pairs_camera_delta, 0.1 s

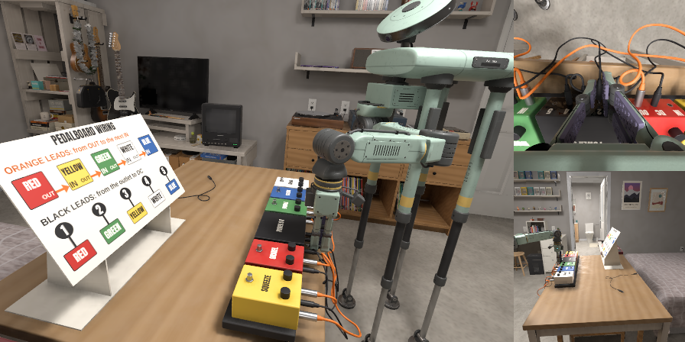R 156 177 707, -5 94 33, -18 31 -93, 9. Base. Camera 1216, 5 -94 -33

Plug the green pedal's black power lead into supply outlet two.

position x=-7 y=-1 z=+1 grip=-9 | base forward=+0 left=+0 turn_left=+0.0
